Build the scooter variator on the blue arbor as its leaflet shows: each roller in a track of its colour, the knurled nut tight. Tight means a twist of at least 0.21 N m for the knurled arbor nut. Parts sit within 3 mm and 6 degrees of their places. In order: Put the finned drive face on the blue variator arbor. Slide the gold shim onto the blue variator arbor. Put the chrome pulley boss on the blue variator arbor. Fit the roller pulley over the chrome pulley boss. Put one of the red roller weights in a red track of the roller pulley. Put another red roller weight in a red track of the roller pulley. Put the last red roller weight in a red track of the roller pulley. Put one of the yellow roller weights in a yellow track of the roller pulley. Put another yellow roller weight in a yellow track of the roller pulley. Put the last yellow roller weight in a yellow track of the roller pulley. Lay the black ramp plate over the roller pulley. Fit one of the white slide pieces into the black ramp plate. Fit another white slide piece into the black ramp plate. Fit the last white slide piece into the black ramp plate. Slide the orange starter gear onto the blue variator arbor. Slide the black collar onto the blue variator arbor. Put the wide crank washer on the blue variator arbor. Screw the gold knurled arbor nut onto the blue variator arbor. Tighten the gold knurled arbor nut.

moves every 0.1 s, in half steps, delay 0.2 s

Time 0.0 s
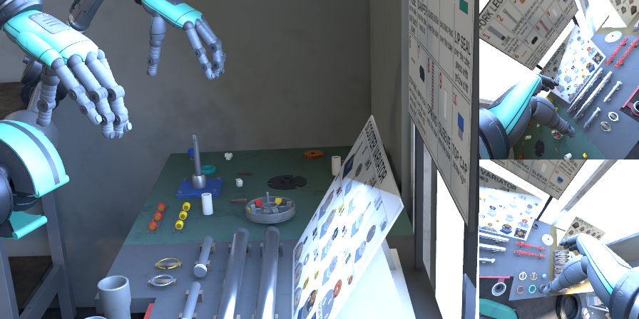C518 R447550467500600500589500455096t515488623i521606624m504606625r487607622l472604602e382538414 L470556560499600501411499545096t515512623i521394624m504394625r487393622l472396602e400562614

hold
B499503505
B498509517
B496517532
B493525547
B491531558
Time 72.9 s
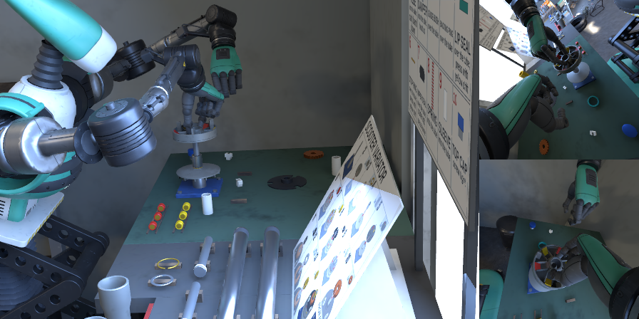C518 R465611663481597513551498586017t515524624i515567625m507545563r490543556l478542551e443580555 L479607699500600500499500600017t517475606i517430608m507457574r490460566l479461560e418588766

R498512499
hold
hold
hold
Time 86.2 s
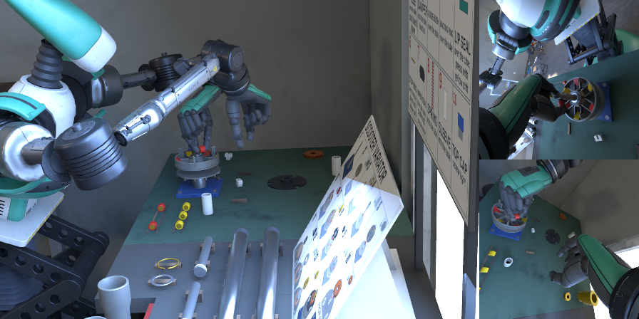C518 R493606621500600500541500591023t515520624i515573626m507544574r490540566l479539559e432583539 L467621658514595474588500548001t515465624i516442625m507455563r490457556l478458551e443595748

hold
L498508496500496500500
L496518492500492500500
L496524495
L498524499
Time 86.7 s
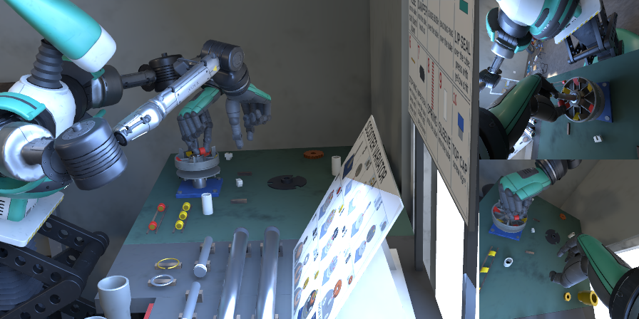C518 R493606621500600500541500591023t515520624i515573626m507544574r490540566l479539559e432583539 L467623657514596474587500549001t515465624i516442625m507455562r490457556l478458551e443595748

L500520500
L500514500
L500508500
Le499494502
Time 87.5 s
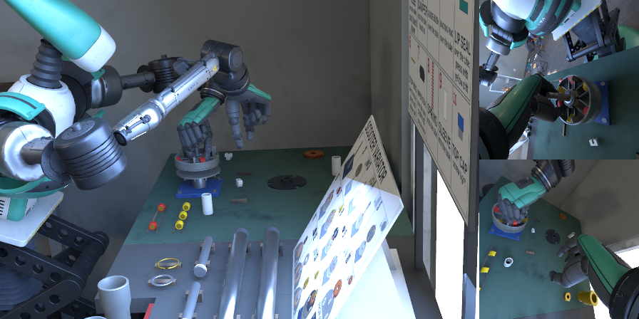C518 R493606621500600500541500591023t515520624i515573626m507544574r490540566l479539559e432583539 L466628657515595474586500551001t515465624i516442625m507455562r490457556l478458551e442597749

Lt503489497i501510497
hold
L500500500
hold
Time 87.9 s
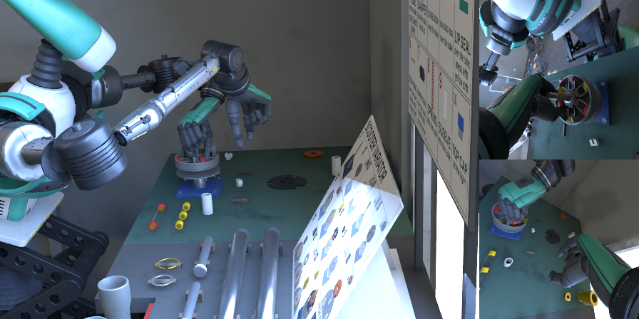C518 R493607621500600500541500591023t515520624i515573626m507544574r490540566l479539559e432583539 L466628657515595474586500551001t515465624i516442625m507455562r490457556l478458551e442597749

hold
hold
R496500502t500501500i500498499 Lt502490497
R481510506500496503500t500505500i500493499 Lt501495499i501505499
R465520512503492507500i500494500 Lt500501500i500499500
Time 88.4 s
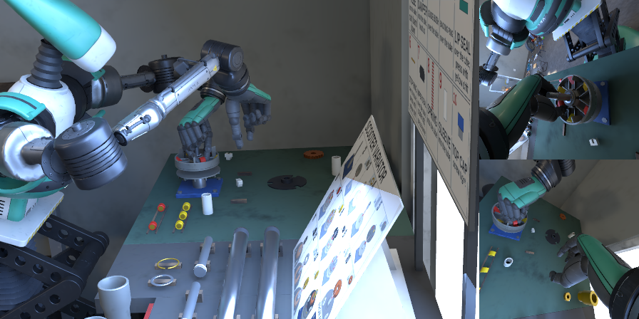C518 R493606621500600500541500591023t515520624i515573626m507544574r490540566l479539559e432583539 L467628657515596474586500551001t515465624i516442625m507455562r490457556l478458551e442597749

R444532516503486512500t500505500
R426544521504482518500i500498499 Lt500501500i499498500
R413552526505478521500t501513497i502488497m500500498r500501498l500500498e489524487 Lt500501500i499497500
R405556530505476523500t500502500i500498500m499500501r500501500l500500501e489526487 L498496499t500503500i499496500
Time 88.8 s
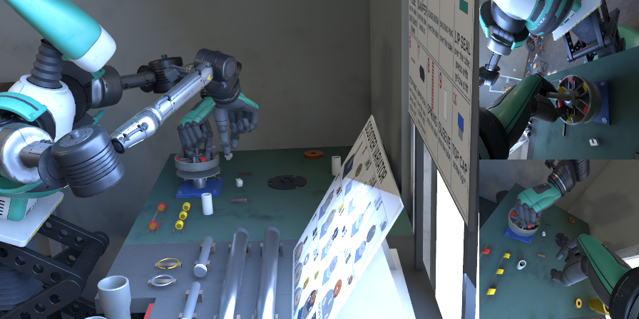C518 R483612624493600502534501594015t515526624i515567626m507544574r490540566l479539559e431586538 L466628657515596474586500551004t515467625i516441625m507455562r490457556l478458551e442597749

R405556530505476523500t501507498i501493498m500500499r500500499l500500499e493528493 L498482499i499495500
R407556530506478522500t500495501i499506501m500500502r500500501l500500501e497530498 L501464498i499494500
R418548525506482519500m500500501e497526498 L508438496502496501500i499494501
R434538519504484515500 L520422500505490503500
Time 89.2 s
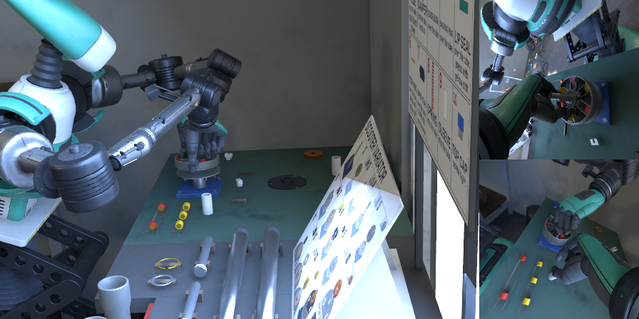C518 R462624630477597503517501599004t516533623i516559624m506544573r490540565l479539559e429591535 L467625657515596474586500551007t515469625i516440625m507455562r490457556l478458551e442596749

R456524513502488511500 L543424533511472508500i500500501m500500502r500500503l500500502
R471516509501494508500 L562440574515456513500i500502500m500503505r500502506l500501503
L572464599517448517500m500502508r500501503e478476524
R496502502 L574484602516448519500m500500504r500502505l501502505e479482522
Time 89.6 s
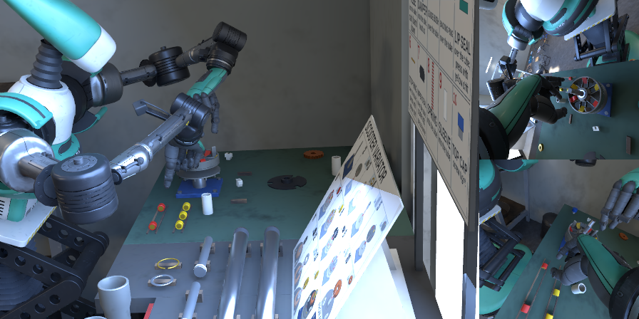C518 R449631634467594502506500600012t515528624i516565625m506544574r490541566l479539560e428596535 L473610662514597482578501563010t515470625i515434626m507455564r490457558l478458552e444590746

R500500500 L567496592514454518500m500500502r500501505e484490516
L556500577512462514500m500500502l500500503
L540500554509474509500l500500502
L524500532505484506500m500500502
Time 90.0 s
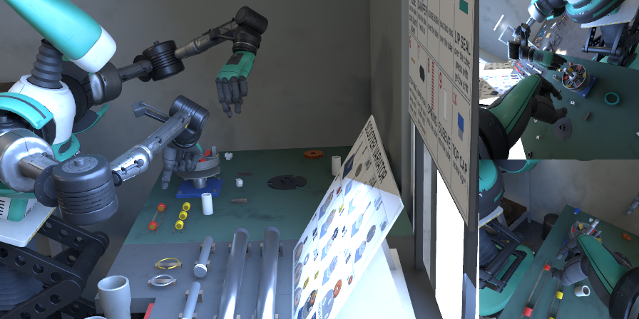C518 R448632634466594502506500600012t515528624i516565625m506544574r490541566l479539560e428597535 L488607683503600496550502586008t515470625i515436626m507457569r490459564l479461558e440587751

L509500514m499500502
Lm499500502
L500500500m500500502
Lm500499502
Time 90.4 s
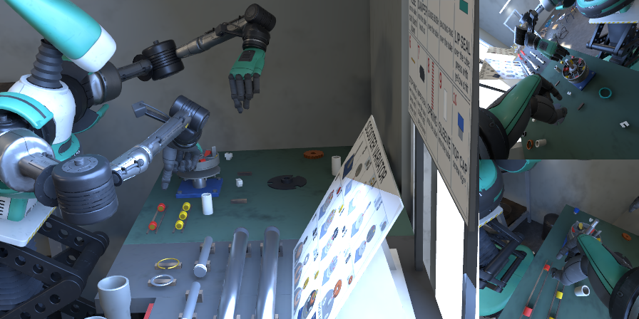C518 R448632634466594502506500600012t515528624i516565625m506544574r490541566l479539560e428597535 L493607690500600499541501591008t515470625i515436626m506457572r490459565l479461559e440587751

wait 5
L500500497
hold
L500498500
hold
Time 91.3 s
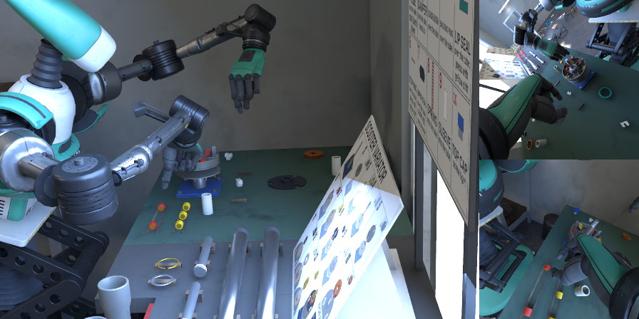C518 R448632634466594502506500600012t515528624i516565625m506544574r490541566l479539560e428597535 L493607689500600499541501591009t515470625i515436626m506456574r490459565l479461559e440587751

R498502499
R492520501
R483538503
R480550503
R483554503501502498500
R489544502
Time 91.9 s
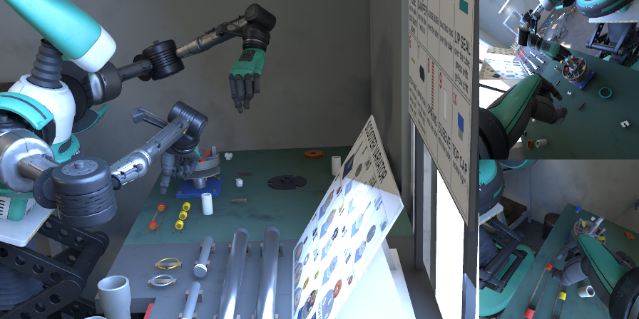C518 R447636635466594502506500600012t515528624i516565625m506544574r490541566l479539560e428599535 L493607690500600499541501591009t515470625i515436626m506456574r490459565l479461559e440586751

R496526499
R498512499
hold
Rt499499500
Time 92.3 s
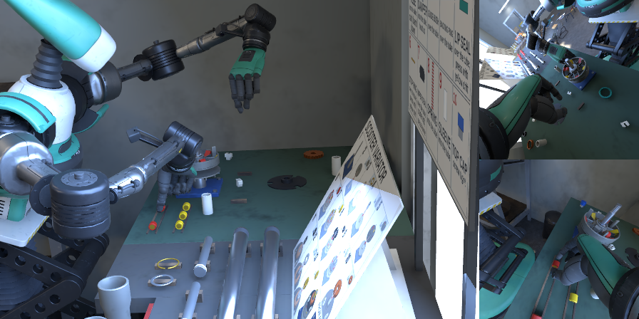C518 R444645635466594503507499600012t515528624i516565625m506544574r490541566l479539560e426603534 L493607690500600499541501591009t515470625i515436626m506456574r490459565l479461559e440587751

hold
Rt499502500i499499500
Rt500504500i500497500
hold
Rt500504500i500497500
Rt500503500i500497500
Rt500503500i500497500
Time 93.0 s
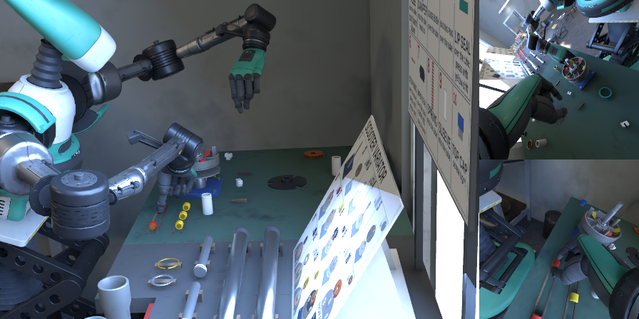C518 R444646635466594503507499600008t515531624i515563625m506544574r490541566l479539560e426603534 L493607690500600499541501591009t515470625i515436626m506456574r490459565l479461559e440587751

Rt499503500i500497500
Rt500503500i501497500
Rt500499500i500499500
Rt500503499i500497499m500500499
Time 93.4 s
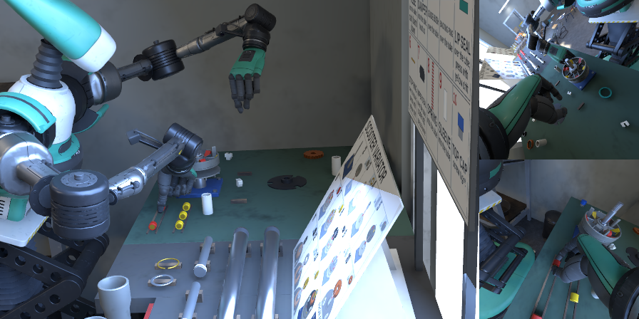C518 R444646635466594503507499600003t515534624i516560625m506544574r490541566l479539560e426603534 L493607690500600499541501591009t515470625i515436626m506456574r490459565l479461559e440586751

Rt501507498i501493498m500500497r500500497l500500497
Rl501500497
Rt501508498i501493498m500500497r500500497
Rm500500497r500500497l501501498
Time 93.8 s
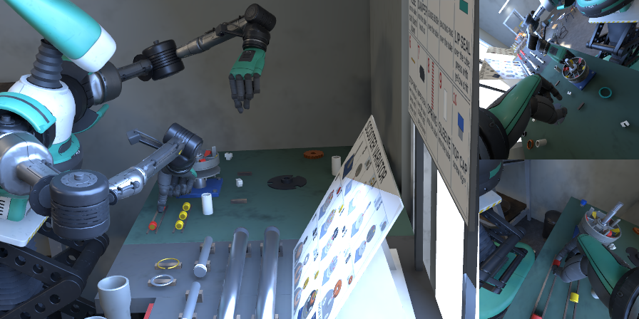C518 R444646635466594503507499600002t515535624i516559625m506544572r490541564l479539558e426603534 L493607690500600499541501591009t515470625i515436626m506456574r490459565l479461559e440587751

Ri501492498m500500497l500500498
Rt500508498m500500497r500500497l500500498
Rm500500497r500500497l500500498
R500496500t501509497i501492497m500500497l500501498
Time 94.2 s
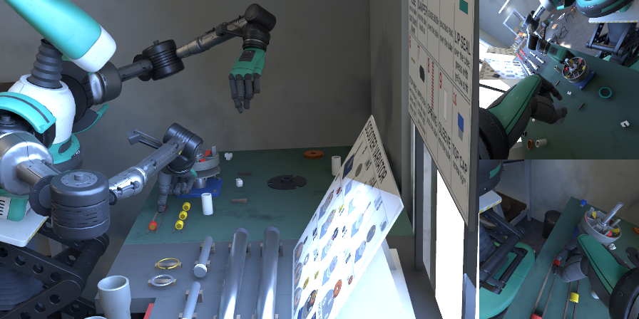C518 R444646635466594503507499600001t515535624i516559625m506544569r490540561l479540555e426603534 L493607690500600499541501591009t515470625i515436626m506456574r490459565l479461559e440586751

R499476502498498499500m500500497r499501497l500501498e506484502
R500452503500494497500m500500497l500501498e509474504
R503422507503482490500t501509497i501491497e518470513
R502398511504468481500m500501498r500501499l500501499e528464523
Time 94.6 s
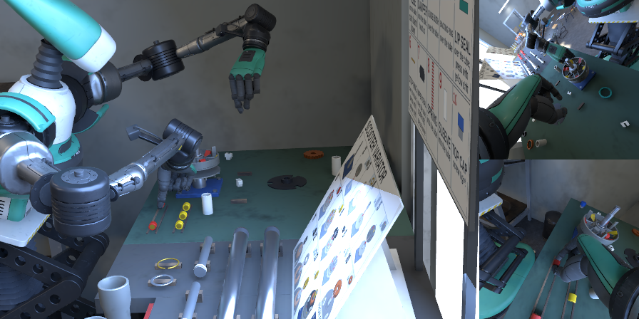C518 R444642635467594502506500600001t515535624i516559625m507544565r490541557l479540552e426601534 L493607690500600500541501591009t515470625i515436626m506456574r490459565l479461559e440587751

R502384514505460476500t501510497e535458530
R506376516505458476500i502490497r500502499e540452541
R509374521506454475500e544450551
R517382532507452473500e546448563
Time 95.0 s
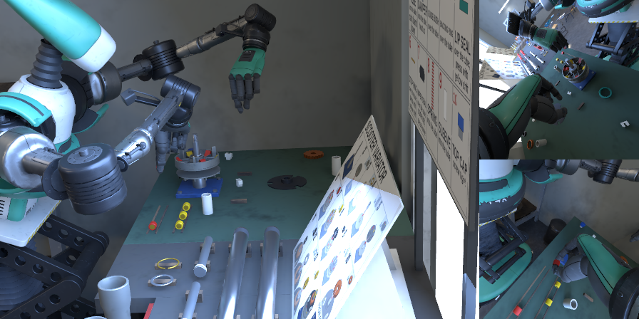C518 R446620637481598499482498598002t515535624i516559625m507545563r490542556l478542551e431593538 L493607690500600500541501591009t515470625i515436626m506456574r490459565l479461559e440586751

R532410558510450473500e554460586
R552442582514448473500e557476605
R564482595516448474500e549492607
R566516594517452476500e540508602
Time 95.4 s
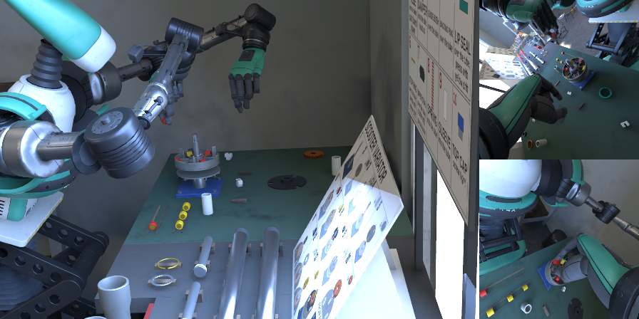C518 R452598647502600503447499585002t515535624i516559625m507545563r490543556l478542551e442583552 L493607689500600500541500591009t515470625i515436626m506456574r490459565l479461559e440586751

R552558575520456480500e526534570
R537592551520460482500e515556538
R522596528514474488500e507556515
R509582511506488495500e501546498
